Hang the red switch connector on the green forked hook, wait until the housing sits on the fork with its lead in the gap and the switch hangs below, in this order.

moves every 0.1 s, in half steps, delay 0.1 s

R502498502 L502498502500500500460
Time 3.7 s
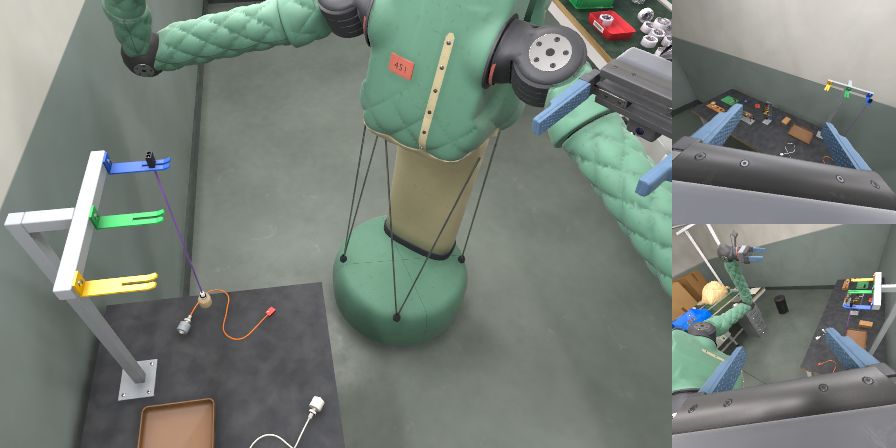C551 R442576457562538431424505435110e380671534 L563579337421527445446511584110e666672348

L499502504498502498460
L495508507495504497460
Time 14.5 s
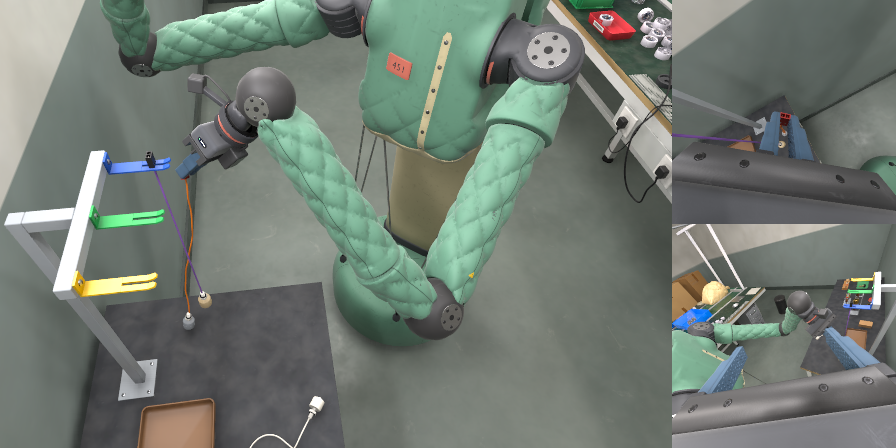C551 R442576457562537431424506435110e380670534 L438640397427568500535538586013e552698363

L510440501525474517500e484494504
L523446503524474515500
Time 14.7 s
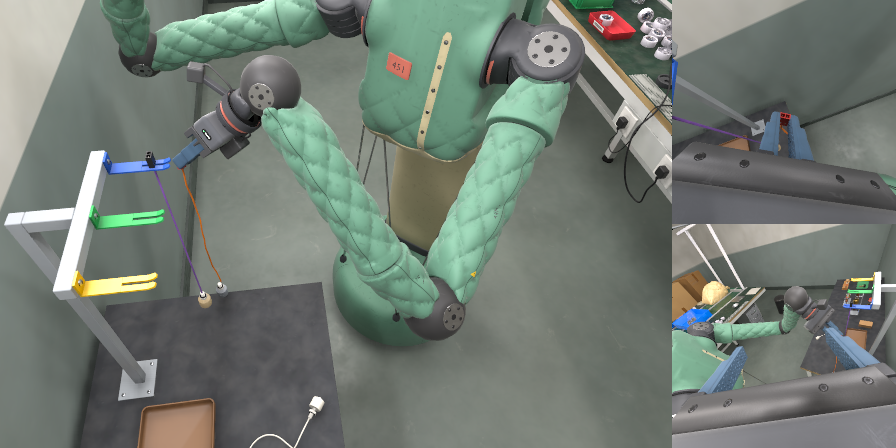C551 R442576457562537431424506435110e380670534 L438636397424565498526533591013e551697363

L535448503526472514500e502498500
L549454505524472515500e524492482
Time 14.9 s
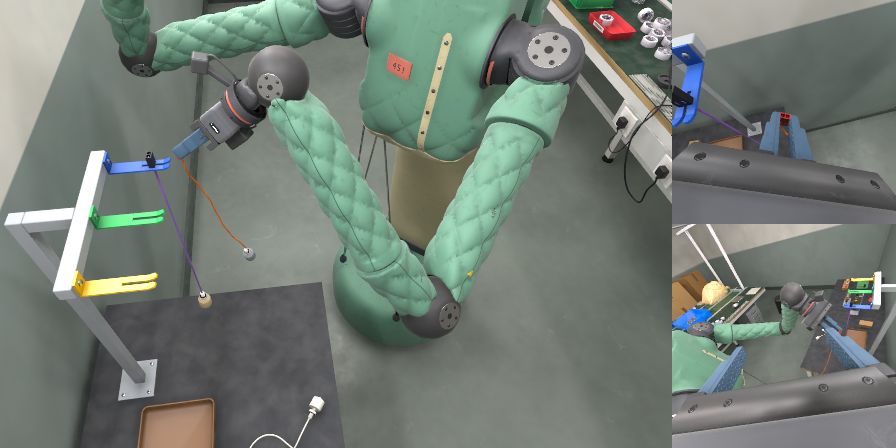C551 R442576457562537431424506435110e380670534 L441630397421561497516526595013e550697364

L561456503524474515500e526496482
L564460493524474515500e537492474
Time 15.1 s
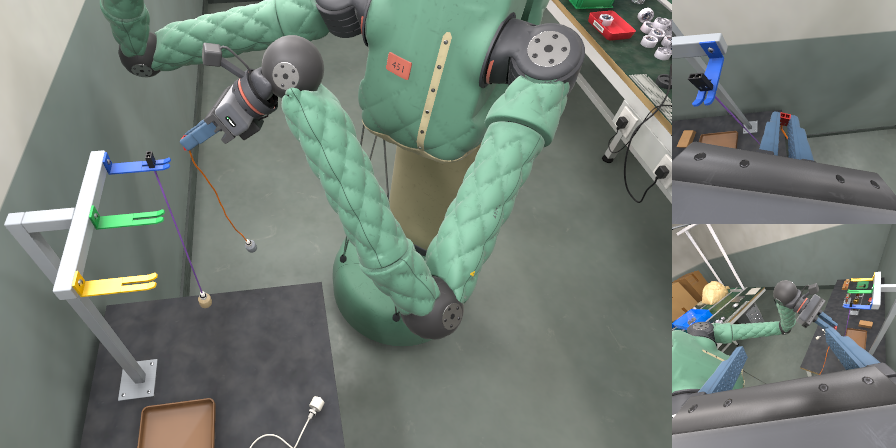C551 R442576457562537431424506435110e380670534 L448625398417556493502515599013e553696361

L557464475524476513500e544490471
L543466447518480511500e541496478
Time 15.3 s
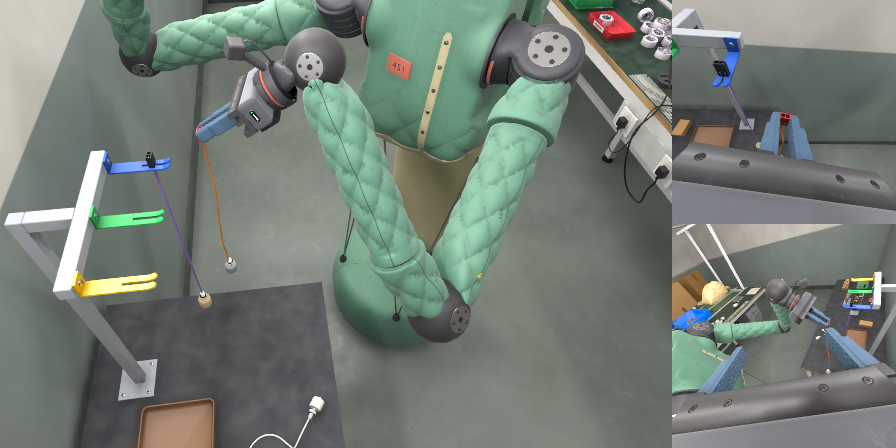C551 R442576457562537431424506435110e380670534 L452622396416553491494509599013e558694358

L527470425513486508500e532506487
L511474409e528500488
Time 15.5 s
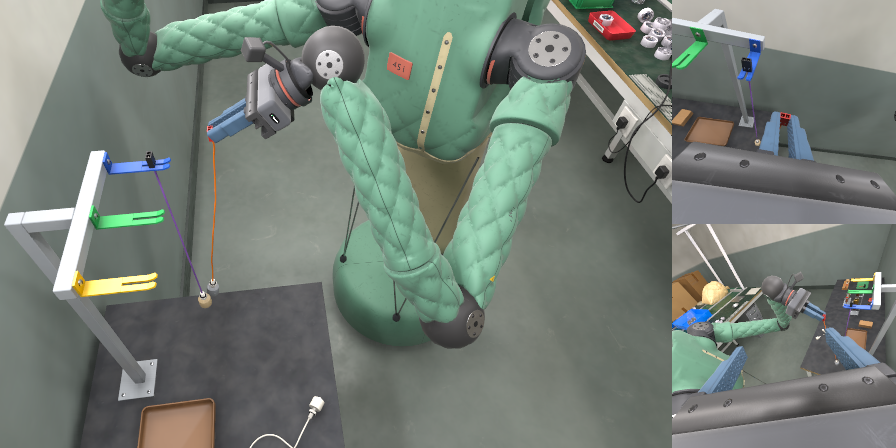C551 R442576457562537431424506435110e380670534 L456619390415551489488502599013e561694356

L501476401502496502500e528492484
L495478402e524490484
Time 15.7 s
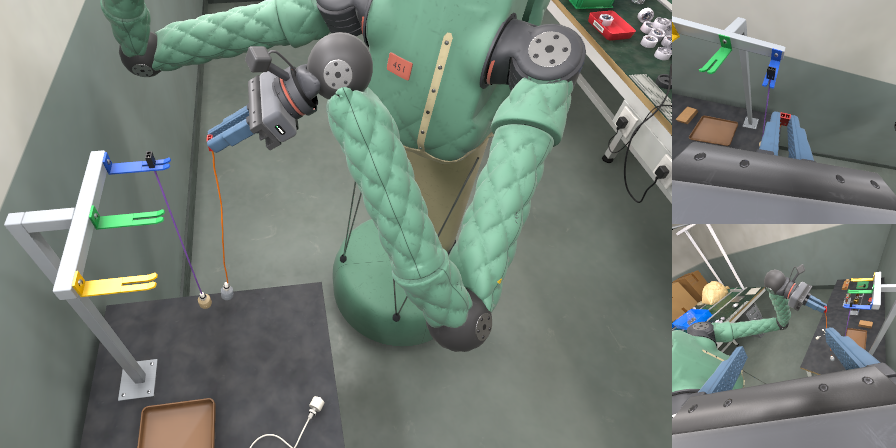C551 R442576457562537431424506435110e380670534 L456616377414550488486500599013e564693354

L495480402e520490487
L496484404
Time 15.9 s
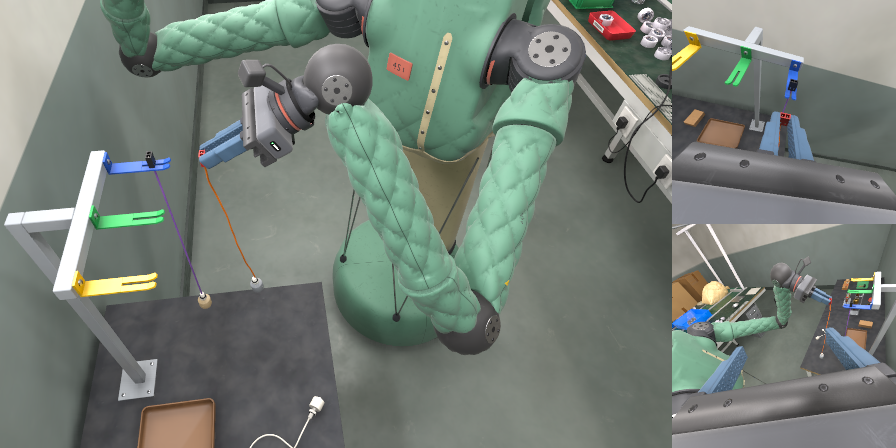C551 R442576457562537431424506435110e380670534 L455614367414550488486500599013e567692353

L495488414
L499490436
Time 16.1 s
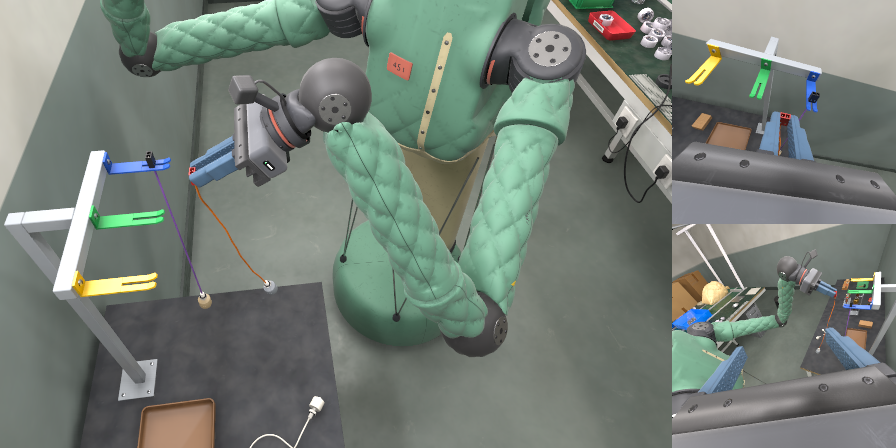C551 R442576457562537431424506435110e380670534 L455614359414550488486500599013e569690351

L500494462
L502496484
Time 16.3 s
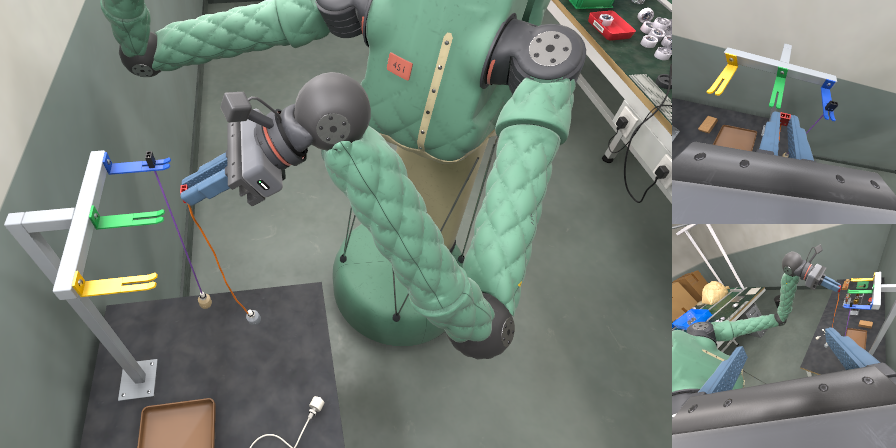C551 R442576457562537431424506435110e380670534 L454613353414550488486500599013e570689350

hold
hold
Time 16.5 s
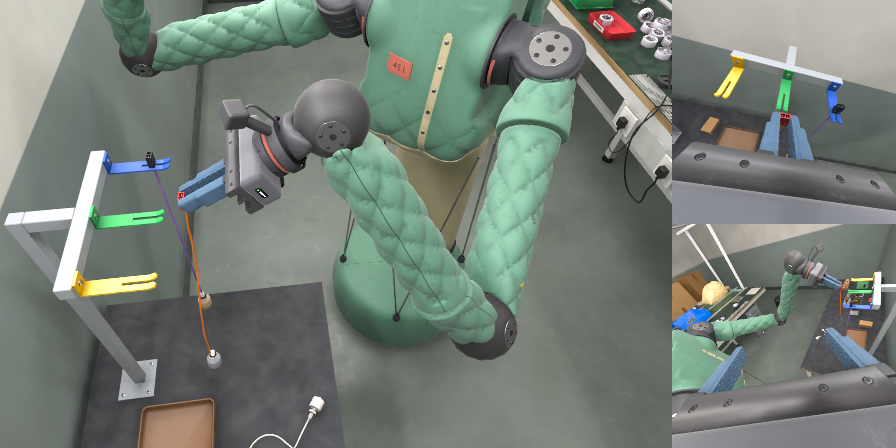C551 R442576457562537431424506435110e380670534 L454613352414550488486500599013e570689350

hold
L504496499
